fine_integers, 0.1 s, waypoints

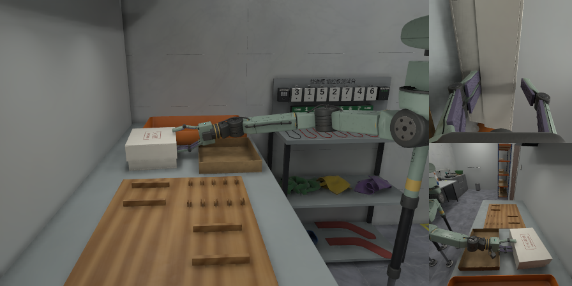R 932 -416 77, 98 8 -18, 17 3 98, 72. Base. Camera 838 803 440, -4 -95 -30, -100 5 -1
93158,-41625,7721,12835,14094,11644,7235,0,0,0

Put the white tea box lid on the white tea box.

92350,-41591,7727,12872,14119,11626,7236,-17,1,1
